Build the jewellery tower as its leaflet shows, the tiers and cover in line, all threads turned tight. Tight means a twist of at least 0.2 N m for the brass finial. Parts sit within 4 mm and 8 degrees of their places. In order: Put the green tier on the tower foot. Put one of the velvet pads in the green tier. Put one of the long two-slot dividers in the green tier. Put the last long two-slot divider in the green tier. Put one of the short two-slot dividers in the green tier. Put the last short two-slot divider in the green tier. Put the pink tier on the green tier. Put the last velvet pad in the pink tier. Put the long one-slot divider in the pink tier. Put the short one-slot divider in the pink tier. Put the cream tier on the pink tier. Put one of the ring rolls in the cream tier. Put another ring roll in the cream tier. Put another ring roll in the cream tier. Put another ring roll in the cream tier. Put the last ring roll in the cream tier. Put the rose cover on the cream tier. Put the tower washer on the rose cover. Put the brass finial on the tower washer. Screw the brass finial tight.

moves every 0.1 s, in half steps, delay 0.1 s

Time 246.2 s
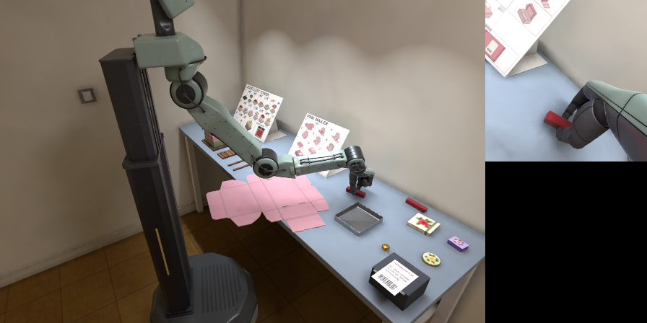C530 R619701515500600500574500567009t519535649i521573650m508552584r487549575e514650495

R500472500m500500496r500501497
R500482500
Rm500500497r500501497
hold
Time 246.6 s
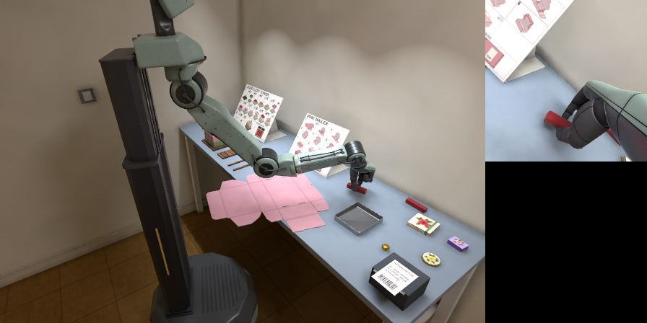C530 R619696515500600500574500567009t519535649i521573650m508553580r486550572e514650495

hold
hold
R489492510500496500500
R473484525500494500500
R452480541497490501500
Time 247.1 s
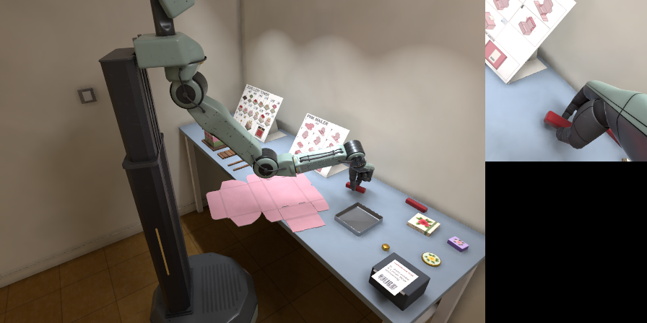C530 R616694518500600500573500569009t519535649i521573650m509553579r486550570e512651496

R434478555497486501500
R424478561497484501500
R422478567497482501500
R422476567497482501500
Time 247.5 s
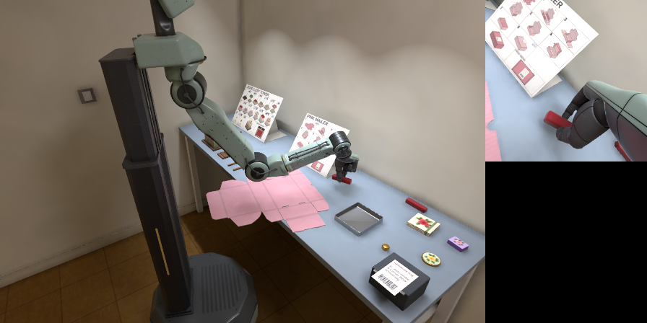C530 R602690529501600498565501576009t519535649i521573650m509553579r486550570e505657500

R420476566496484503500
R420476566496484503500
R419476568496482503500
R419476568496482503500
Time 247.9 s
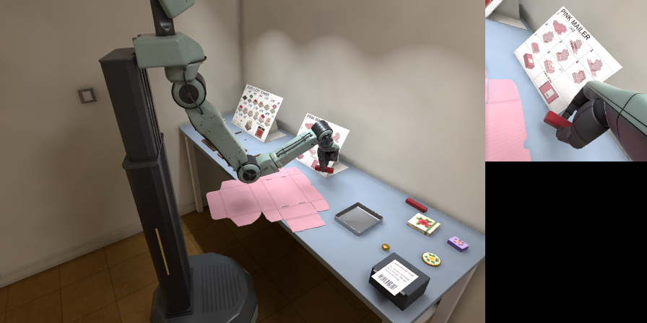C530 R585684543502600495555503583009t519535649i521573650m509553579r486550570e496662505

R420476566496482503500
R420478566496482503500
R421478569497482501500
R419478568497482501500
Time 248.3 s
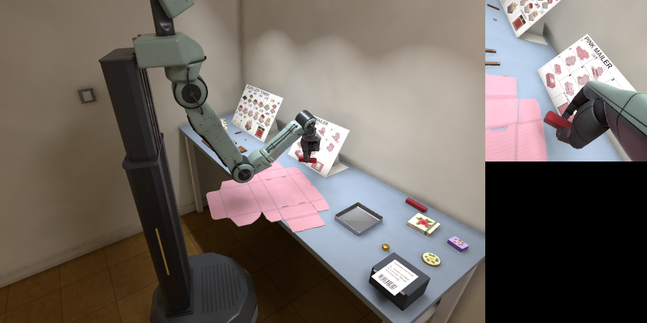C530 R565679560503600492542506590009t519535649i521573650m509553579r486550570e487666512

R419478568496482503500
R419480568496484503500
R419482568497484501500
R419484568497482501500
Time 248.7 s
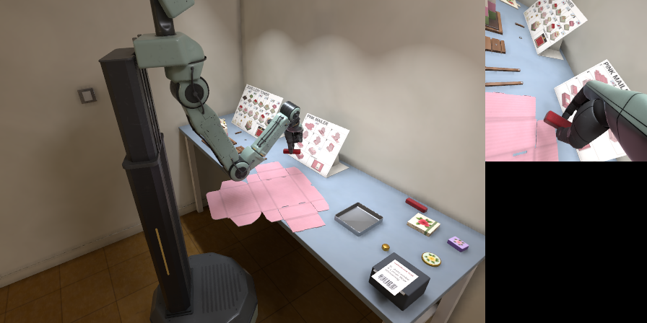C530 R547674575504599489530509595009t519535649i521573650m509553579r486550570e481667517

R419484568497482501500
R419486568497482501500
R419488568497482501500
R420490566497484501500
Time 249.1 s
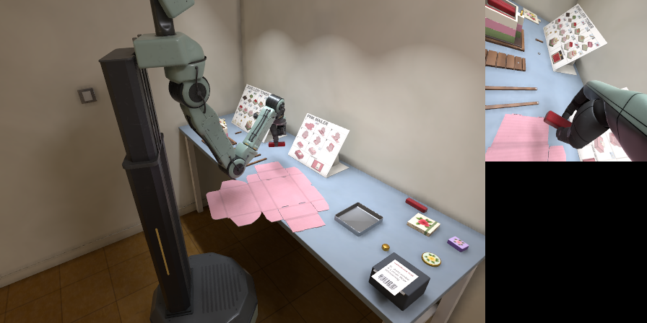C530 R531672588506599487519512598009t519535649i521573650m509553579r486550570e478667522

R419490568498484499500
R417490567498482499500
R417492567497482501500
R420496566498484499500
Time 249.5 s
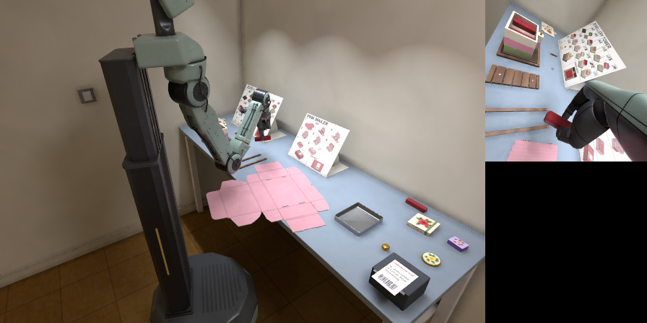C530 R511669604509598485504515599009t519535649i521573650m509553579r486550570e472666532

R419496568498484499500
R417496567498482499500
R417498567498482499500
R420500566498484499500
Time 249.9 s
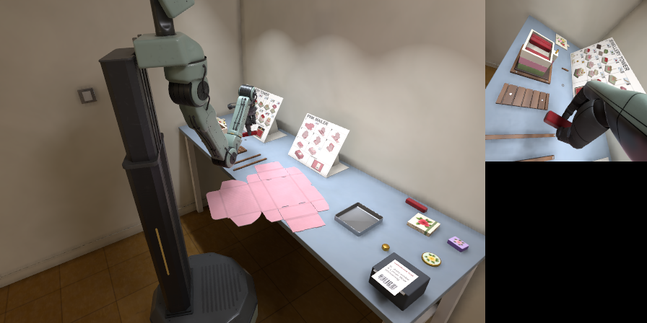C530 R495669617512598484493517598009t519535649i521573650m509553579r486550570e468664538

R418500565500484500500
R417498567500482500500
R417500567498482499500
R419500568499484497500
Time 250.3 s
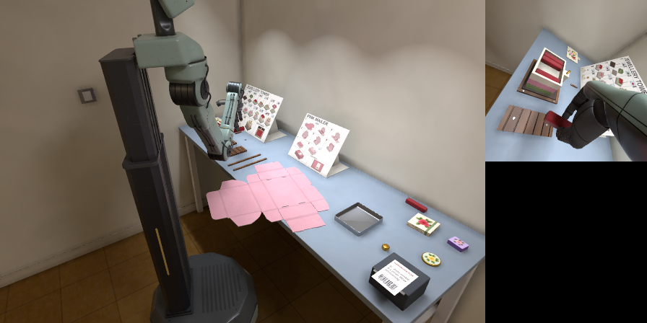C530 R475669634516597484479519596009t519535649i521573650m509553579r486550570e460660550

R419500568499484497500t502508498i501494499m500501499r500501499
R418498565498482499500
R419498563500482500500
R423500563500484500500
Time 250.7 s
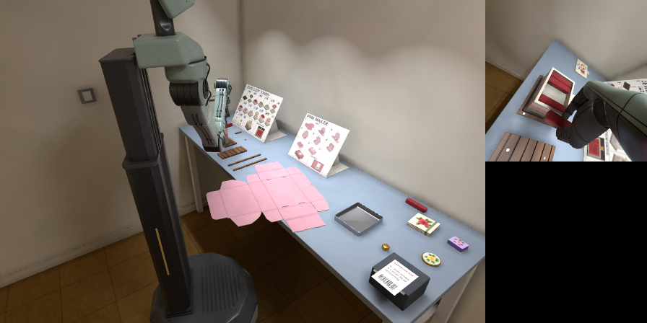C530 R457669649520597484467522592009t521536648i521574651m509553578r486551569e453653561

R430502558500486500500
R455508538501490498500
R477516520
R493512506
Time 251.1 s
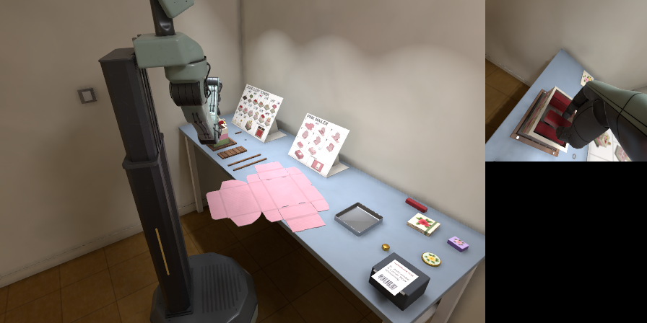C530 R446671658522596484461524589009t521536648i521574651m509554578r486551569e448648567

hold
R502500501
hold
hold
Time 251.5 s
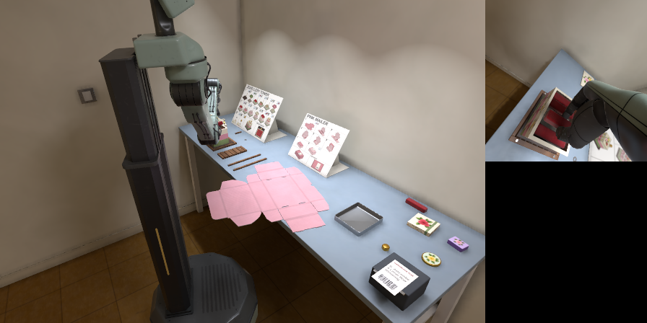C530 R446671658522596485461523589009t521536648i521574651m509554578r486551569e448649566

hold
Rt500507499i501492498
hold
hold
R503504499499494502500
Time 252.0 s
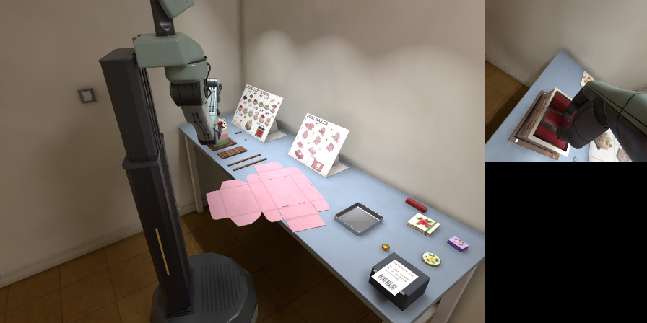C530 R446671658522596485461523589009t520536649i521574651m509553578r486551569e448649566

R504506497498490504500
R504508497
R499512497
R496514498500498500500
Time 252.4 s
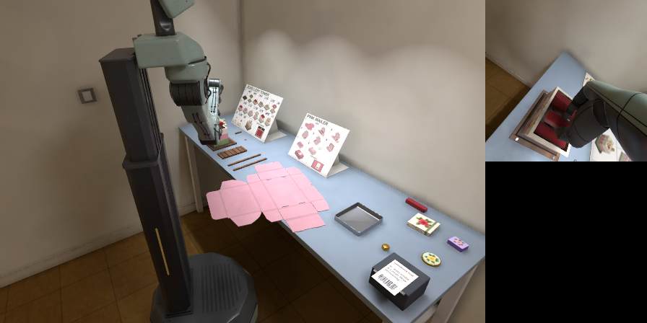C530 R446673658521597485457523587009t520536649i521574651m509553578r486551569e449649566

R498514499
R502512501497500505500
R504510502496502509500
R502504501497500507500
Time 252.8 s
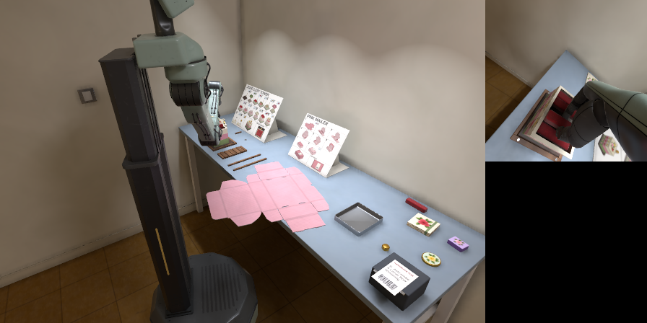C530 R446675658520597485456523587009t520536649i521574651m509553578r486551569e450650565

R501502498
hold
hold
hold
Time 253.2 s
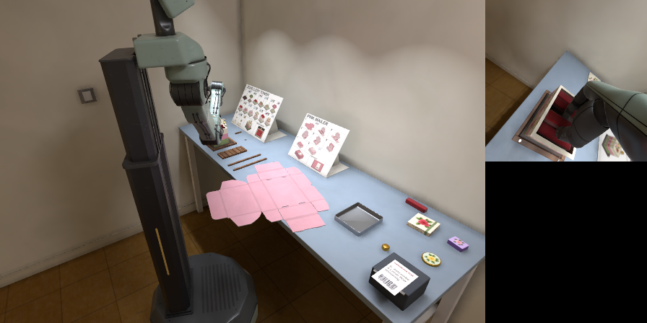C530 R446676658517597483455523586009t520536649i521574651m509553578r486551569e451649566

hold
R501504503498502504500
R501506503497502505500t500506499i501494499
R502504501498502504500t500502500i500498500
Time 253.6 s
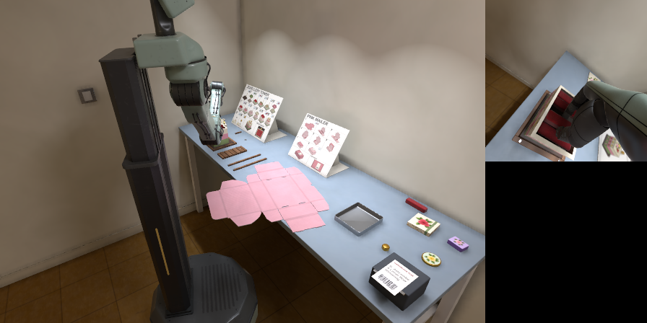C530 R446677658515597482455523586009t520536649i521574651m509553578r486551569e451649566

Rt500499500i500501500
hold
Rt500499500
Rt500499500i500501500
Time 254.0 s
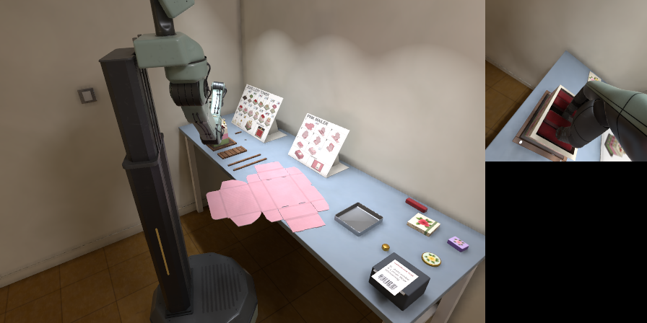C530 R446677658514597482456523587011t520534649i521575651m509553578r486551569e451649566

Rt500497500i499503500
Rt500494499i499508499m500500502r500499503
Rt500495499i499506499m500501505r500499506
Rt500498499m499500506r500498508
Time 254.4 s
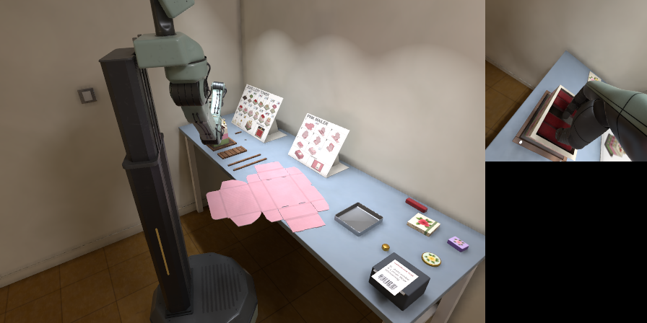C530 R446677658514597482456523587015t520531649i520578651m509553578r486551570e451649566

Rt500501500m499501505r500499506
Rm500498506r500499504
Rr500500503
Rm500499504
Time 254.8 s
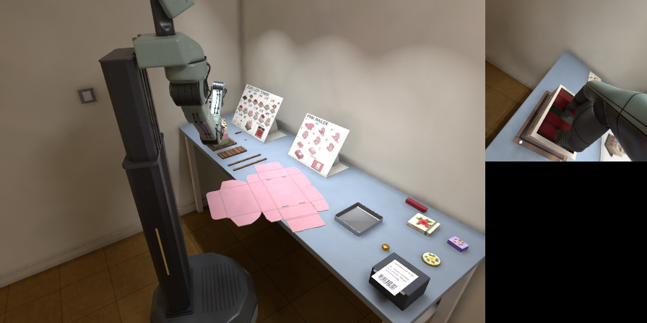C530 R446677658514597482456523587018t520530648i520581650m508553585r487549578e451649566

Rr500500501
Rm500501502
R500500500493500497500
R499498497486500491500m500500501
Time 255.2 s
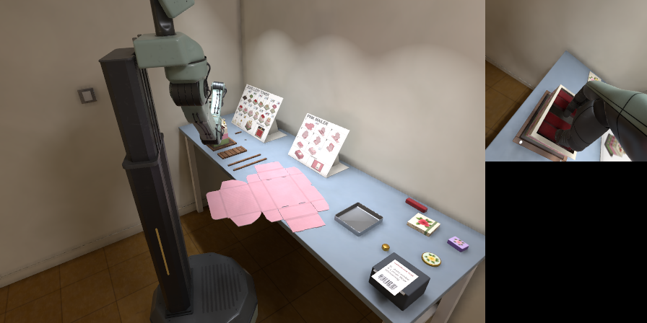C530 R446677658515597479456525586018t520530649i520582650m508553589r487549580e451648567

R502498496490500493500
R503500493495500497500
R507498490
R507498490i500499500
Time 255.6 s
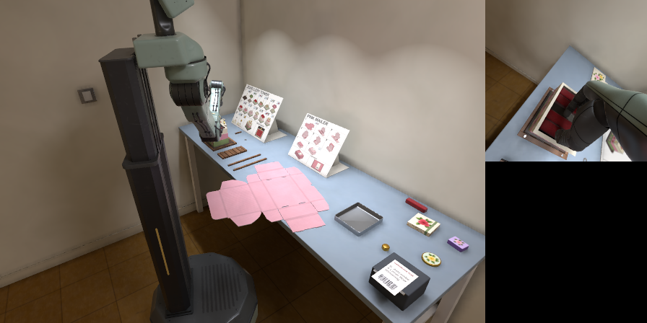C530 R447677657518595474457531585018t520530649i520582650m508552590r487549580e450646569

hold
hold
R499498502
R498494504
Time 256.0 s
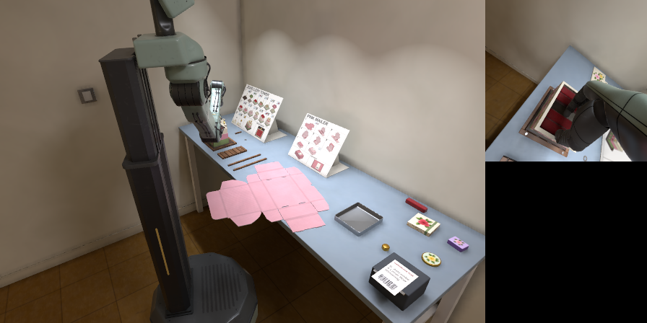C530 R447677656518595474457531585018t520530649i520582650m508552590r487549580e451647568

R502484501
R511472496500504500500
R538470489501512503500
R568476479501520507500
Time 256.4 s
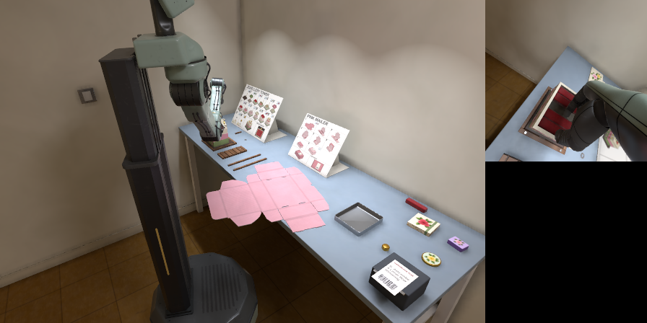C530 R451672655516595474460530586018t520530649i520582650m508552590r487549580e453646569

R584484473502524510500
R591492472502526510500
R592508470501528507500
R587522471501526507500
